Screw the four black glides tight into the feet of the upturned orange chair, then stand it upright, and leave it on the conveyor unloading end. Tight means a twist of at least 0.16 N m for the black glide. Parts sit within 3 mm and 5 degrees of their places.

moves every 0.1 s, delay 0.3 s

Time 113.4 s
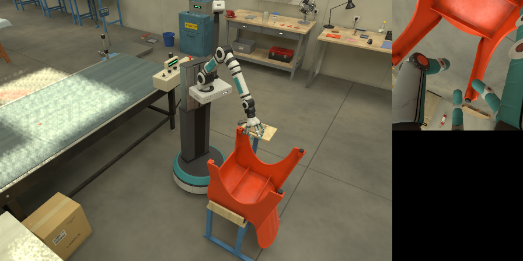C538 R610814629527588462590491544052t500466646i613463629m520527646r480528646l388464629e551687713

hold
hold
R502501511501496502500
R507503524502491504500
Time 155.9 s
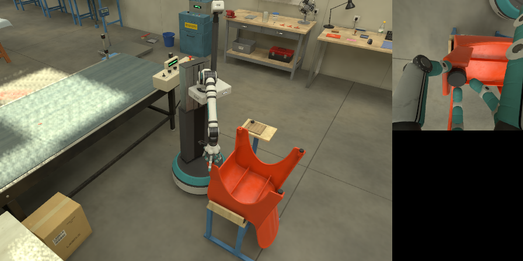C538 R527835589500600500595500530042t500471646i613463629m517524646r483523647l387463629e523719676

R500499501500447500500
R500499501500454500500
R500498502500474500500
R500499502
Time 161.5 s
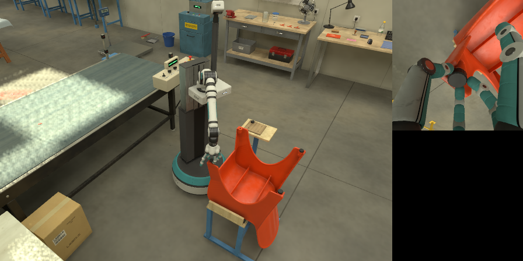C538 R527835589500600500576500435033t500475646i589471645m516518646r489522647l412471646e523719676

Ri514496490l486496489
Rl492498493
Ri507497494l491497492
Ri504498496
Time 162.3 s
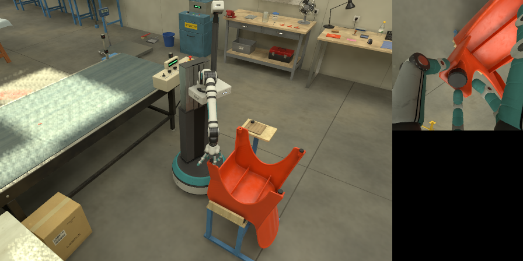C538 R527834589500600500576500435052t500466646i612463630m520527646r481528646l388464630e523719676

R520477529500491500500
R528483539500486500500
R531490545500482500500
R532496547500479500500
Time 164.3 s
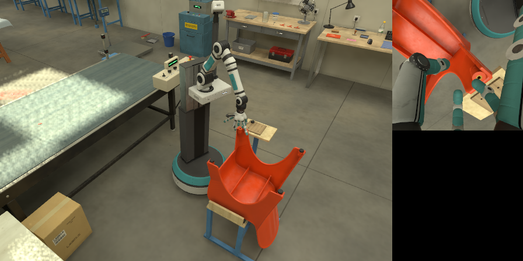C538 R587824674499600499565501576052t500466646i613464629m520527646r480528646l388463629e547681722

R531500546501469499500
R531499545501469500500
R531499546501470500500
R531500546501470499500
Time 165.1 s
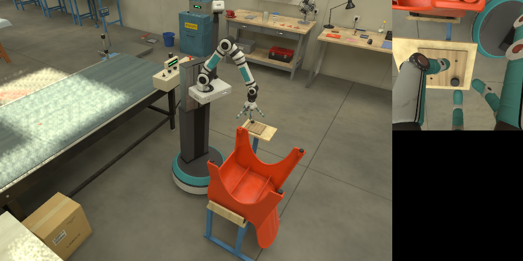C538 R615825714499600500478500598052t500466646i613464629m520527646r480528646l388463629e559681738

R517530525500485499500
R511528516501490499500
R507521511501493499500
R503511506
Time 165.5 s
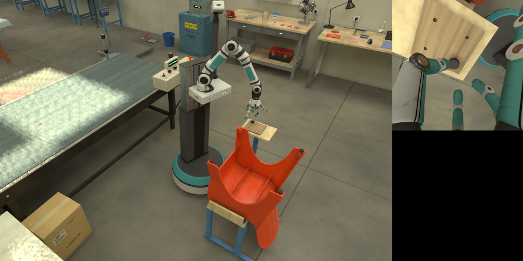C538 R625834729500600499447500585052t500466646i613464629m520527646r480528646l388463629e570687743

hold
hold
R499499500500500500500
R499499500
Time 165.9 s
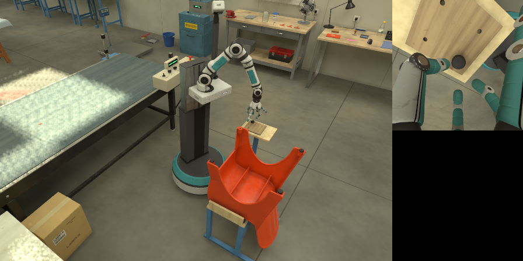C538 R628840732500600500442500581052t500466646i613464629m520527646r480528646l388463629e576690743

hold
hold
hold
R498499500
R497499499
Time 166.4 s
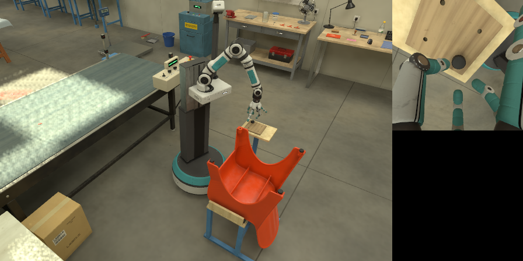C538 R628840732500600500442500581052t500466646i613464629m520527646r480528646l388463629e576691743

hold
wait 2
R498509500
R498520500
R498526500
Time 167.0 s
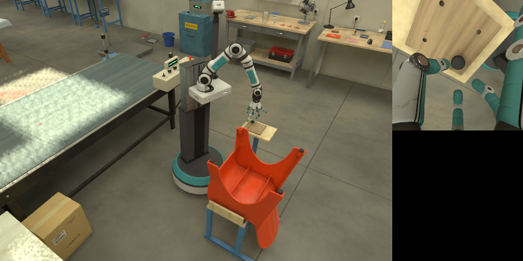C538 R627840732500600500442500581052t500466646i613464629m520527646r480528646l388463629e575690743

R499526500
R498523500
R498517500
R499508500
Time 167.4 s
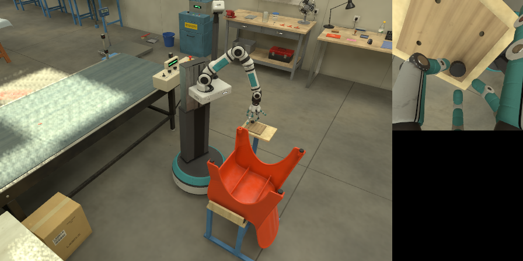C538 R627851732500600500442500581052t500466646i613464629m520527646r480528646l388463629e582697741

hold
hold
Rt500501500m499500500r500499500
Rt500505500m497497500r502496500
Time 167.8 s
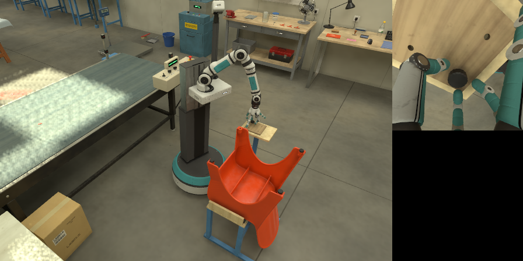C538 R627855732500600500442500581052t500466646i613464629m520527646r480528646l388463629e585700741

hold
Rt500505500m498497500
Rt500505500m498496500r502497500
Rt500504500m498497500r502497500
Rt500505500m497497500r502497500
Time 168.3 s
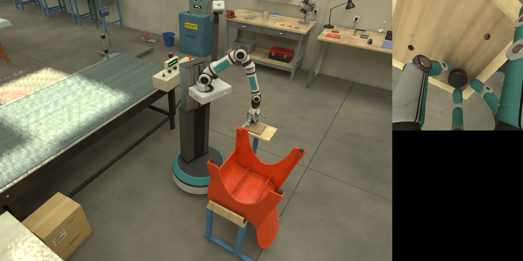C538 R627855732500600500442500581043t500471646i613464629m518524646r482525646l388463629e585700741

Rt500505500m497497500r502497500
Rt500505500m497497500r502497500
Rt500505500m497496500r502497500
R498497500t500501500m500499500r500499500
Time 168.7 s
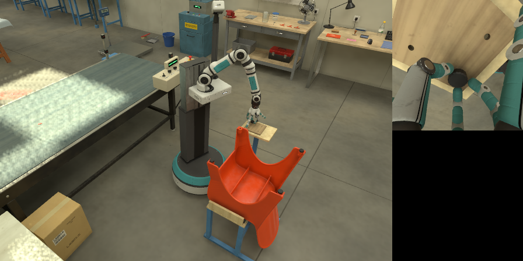C538 R627855732500600500442500581034t500477646i613464629m515521646r484521646l388463629e585700741

R498487500500499500500t500505497i499500501m497496498r503496498l501501501
R498475500500498500500t500510494i496501503m495492495r505493496l504501503
R495463496500496500500t500513493i493502506m493490494r507491495l507502506
R491457491500495500500l506502505
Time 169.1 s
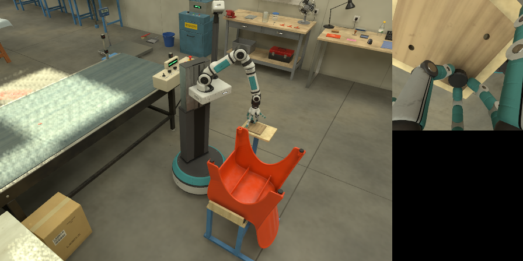C538 R627853732500600500441500581032t500479647i612464630m514520647r485521647l388463630e584699741

R485455482500496500500i494502505m493490495r507491495l506502505
R479457474500497500500t500512494i494502505l506502505
R474463467i494502505l506502504
R471471463500501501500i494502504l506502504
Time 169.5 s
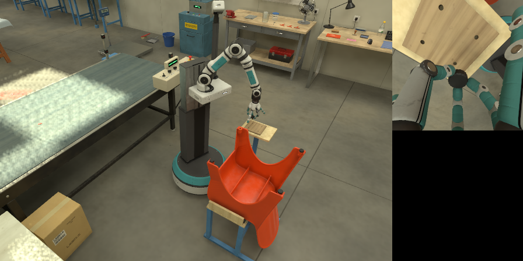C538 R625839729500600500437500577030t500480646i606465635m514520646r486520646l394465635e575690742

R468480459500502501500i498501502
R466487456500503501500i499500501l505502503
R466494455500504500500i498501501
R466499456499504500500i499500500l504502502
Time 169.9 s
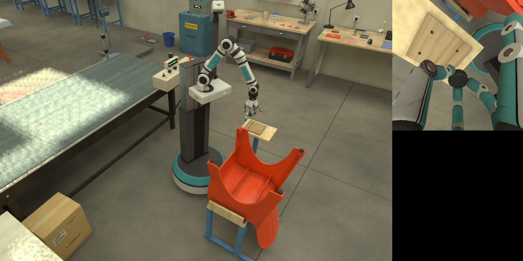C538 R612823712500600500436500577030t500480646i599468641m514519646r486520646l402468641e556679738

R468502459499504501500i501500499l503501502
R471504464499504501500l503501501
R477504471
R483503478499502500500
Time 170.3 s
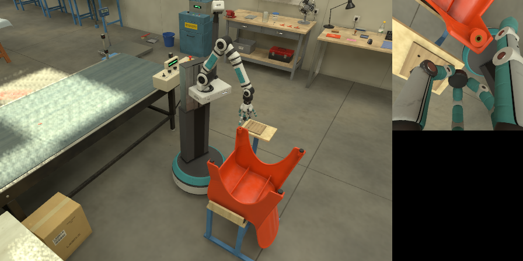C538 R598822693500600501441500581030t500480646i595469643m514519646r486520646l406470643e550678731

R490501488l502501501
R496500497
hold
hold
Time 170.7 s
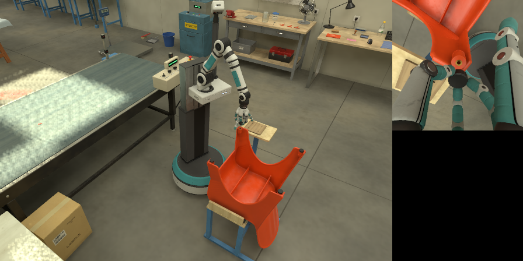C538 R591824684500600500444500583030t500480646i595469643m514519646r486520646l409471644e548679727

hold
hold
R498501500
R498503500
R498504500
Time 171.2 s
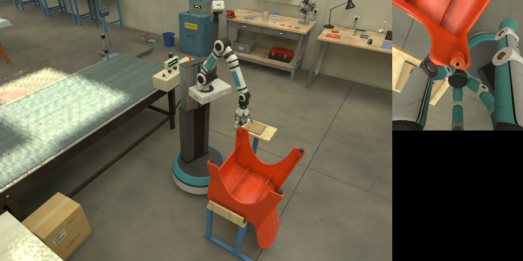C538 R591824683500600500444500583030t500480646i595469643m514519646r486520646l410471645e548679726

R498504500
R498505500
R498505500
R498505500
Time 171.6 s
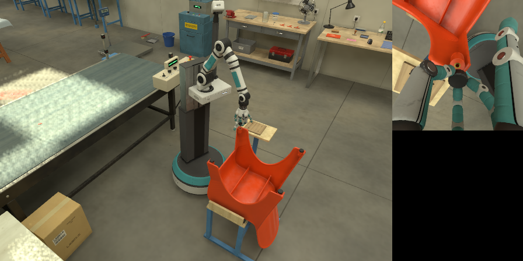C538 R591826683500600500444500583030t500480646i595469643m514519646r486520646l410471645e549680725

R498504500
R499504500
R499505500
R499505500500499500500
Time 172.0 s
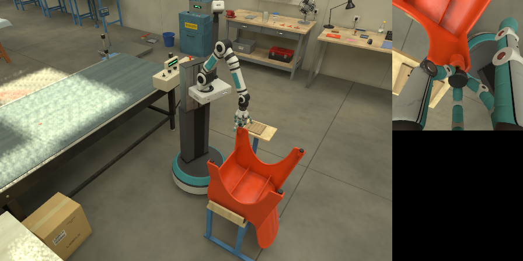C538 R590828683500600500444500583030t500480646i595469643m514519646r486520646l410471645e550681724

R498505500
R498505500
R499504501
R500504502
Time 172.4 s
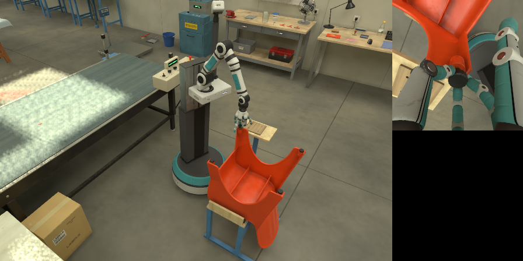C538 R591831683500600500443500582030t500480646i595469643m514519646r486520646l410471645e552682722

R500505502
R500505501
R500505502
Rm493490494r504492496
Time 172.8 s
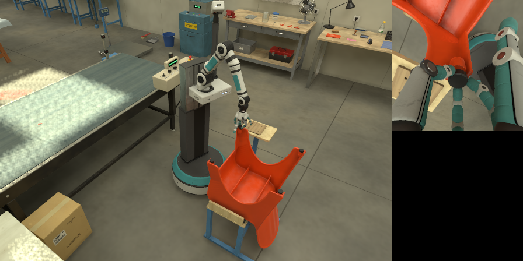C538 R591833683500600500443500582029t500480646i595469643m514519646r486520646l410471645e553684721

R498499500
hold
R499499501
R499499501
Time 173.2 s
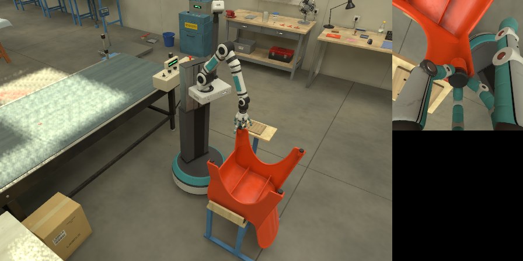C538 R591834683500600500443500582029t500479647i595469643m514518646r487519645l410471645e554684721

hold
hold
R499499502500522500500
R499499502500544500500
R499499502500553500500
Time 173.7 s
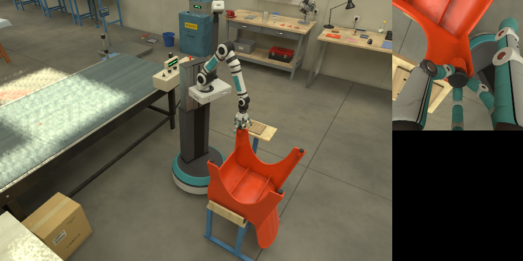C538 R591834683500600500443500582029t500479647i595469643m514519646r486519645l410471645e554684721

R499499502500553499500
R499499502500553499500m492492495r503493497
R499499503500554500500
R499499503501554500500
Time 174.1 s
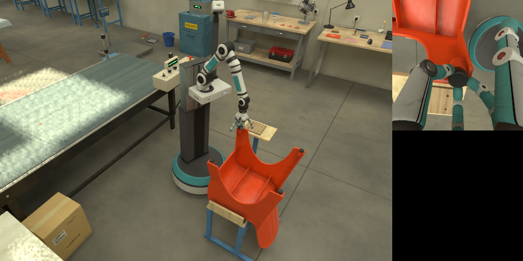C538 R591834683500600500500500600029t500478647i595469643m515518646r487519645l410471645e554684721

R500499503501553500500
R500499503500553500500
R500499503500554500500t500515493m495492496
R500499502500554500500
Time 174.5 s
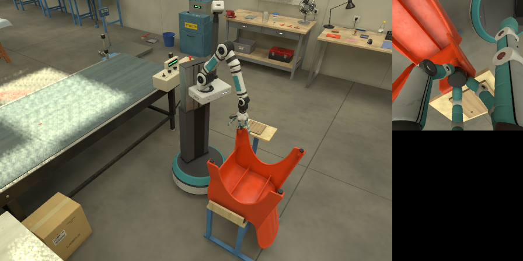C538 R591834683500600500564500577029t500478647i595469643m513518646r486518645l410471645e553684721

R500499502500553500500
R500499502500553499500
R500499502500554499500
R500499501500554500500t500515492m497492496
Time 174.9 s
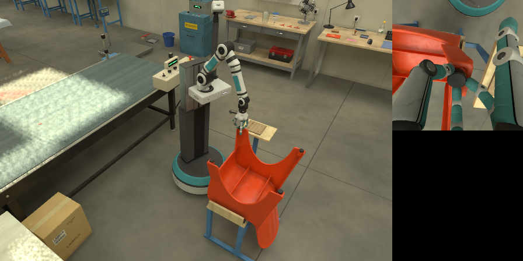C538 R591834684500600499600500499029t500478647i595469643m512518646r485518646l410471645e554684721

R500499501501553500500
R500499501500553499500
R499499501500553499500
R499499501500554500500m496490495r506491496
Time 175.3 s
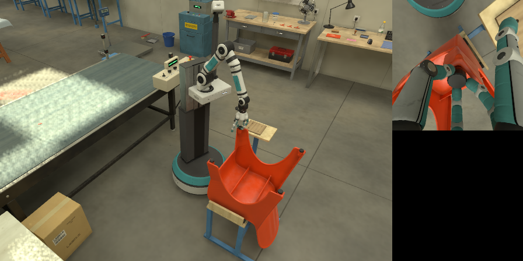C538 R591834684499600499570500428029t500479647i595469643m512519646r485519646l410471645e554684721

R499499501500554500500
R499499501500553500500
R499499501500553500500
R499499501500553499500
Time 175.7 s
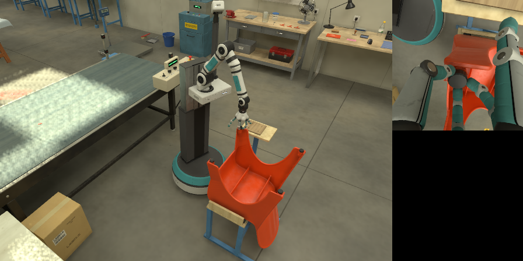C538 R591834684499600500498500400029t500480646i595469643m514519646r486520646l410471645e554684721

R499499501500553499500t500512493m493490494r503490495
R498499501500554500500
R498500502501554500500
R498499502500553499500r502490496
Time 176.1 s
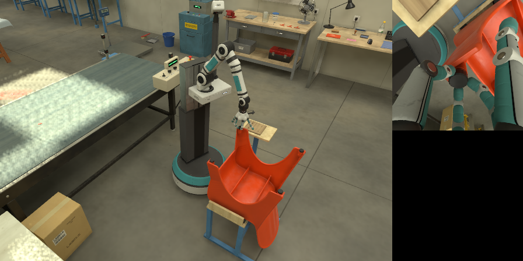C538 R591834684500600499435499424029t500480646i595469643m515519646r487521646l410471645e554684721

R498499502500553500500
R498499502500553500500m491492495r501490497
R498499502500550500500
R498499503500532500500
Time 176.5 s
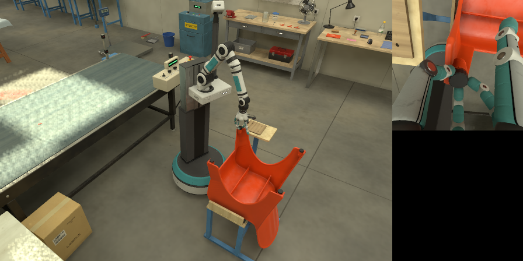C538 R591834684500600500400500503029t500479646i595469643m516518646r488520645l410471645e554684721

hold
hold
Rt501514493m491493495r500492497
R499499501500500500500
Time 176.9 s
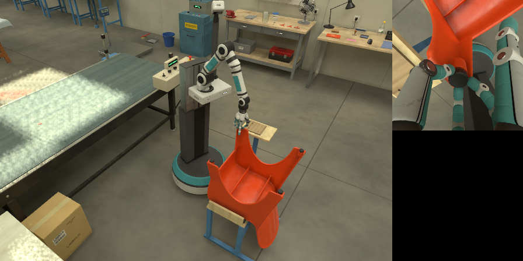C538 R591834684500600500418500557029t500479646i595469643m515518646r488519646l410471645e554684721

hold
hold
hold
R499499503500499500500t501512494m492494496r501493497
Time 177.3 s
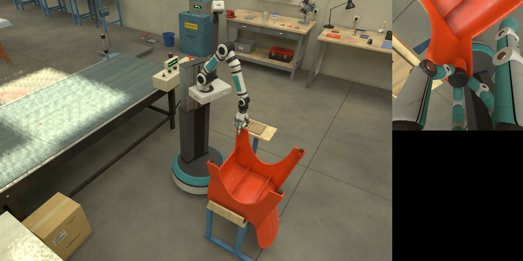C538 R591834683500600500418500557029t500479646i595469643m515518646r487519646l410471645e554684721

R499499503501497500500t500505498i502499499m497497499r500497499
R499499503501490500500t500499500i501500500m500501500r500501500
R499499503500481500500
R499499503500467500500m500501499r499501500
R499498501500454500500t500500499m500500499r499501500
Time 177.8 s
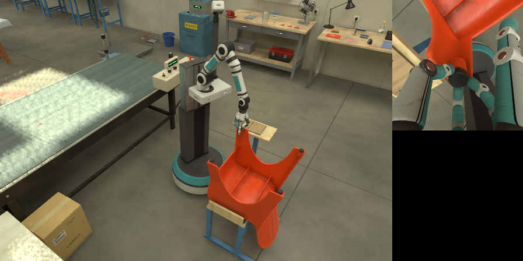C538 R591834683500600500416500554030t500478647i596469643m515519646r487519646l410471645e554684721

R499498500500449499500t500497499i504498497m501501499r498503500l496499498
R499498499500448499500t500495500m503502500r497503501
R498499499500448500500r498502500
R498499500500447500500l498499499
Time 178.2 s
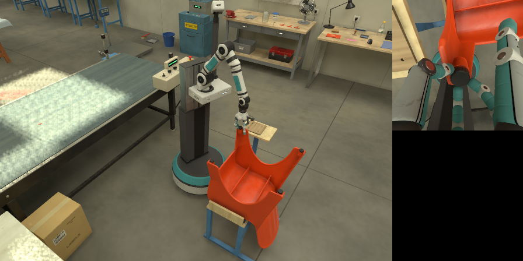C538 R591834684500600500400500493035t500476646i595470644m516522646r486521646l410471645e554684721

R498499501500447500500t500499500i509497494m499500500l490496494
R499499501500448500500t500499500i513496490r499501501l486495491
R499499500500448500500i511497492l487496491
R499499500500448500500i506498495l490497492
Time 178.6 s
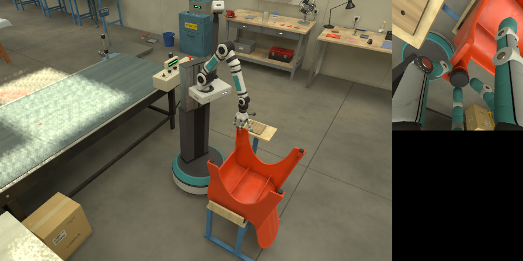C538 R591834684500600500435500424041t500472646i596469643m518523646r484522646l404469642e554684721

R498499500500448500500i510497491l493498494
R498500500500448500500i509497492l495498496
R498500500500448500500
R499499500500448500500
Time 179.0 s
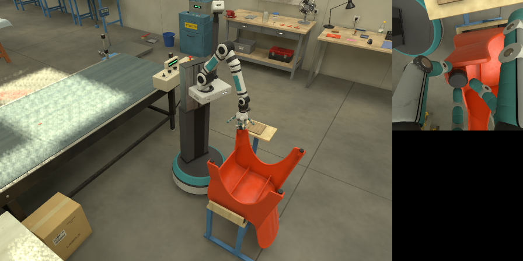C538 R591834684500600500507500400042t500471646i605466636m517523646r483524647l390465632e554684721

R499499501500447500500
R499499500500447500500i503499497l499499499
R499499500500448500500
R499499500500448500500
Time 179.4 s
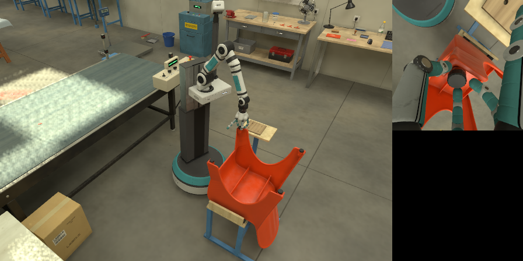C538 R591834684500600500575500434042t500471646i611464631m517523646r483524647l389464631e553684721

R498499501500448500500l499500499
R498500501500448500500
R499500500500448500500
R499500500500448500500
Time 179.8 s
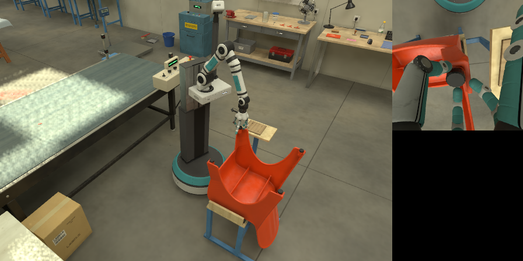C538 R591834684500600500600500507042t500471646i611464631m517523646r483524647l388463629e553684721

R499500500500448500500
R498500500499447500500
R498499500499447499500
R499499501500448500500
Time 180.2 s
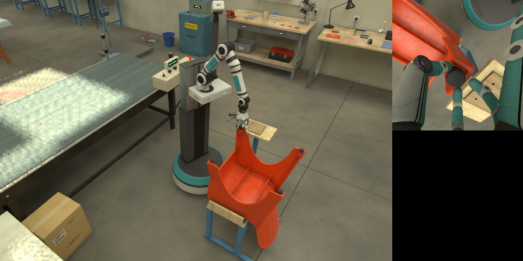C538 R591834684500600501566500575042t500471646i611464631m517523646r483524647l389464631e554684721

R499500500500448500500
R499500500500448500500
R498499500500448500500
R498499501500461500500
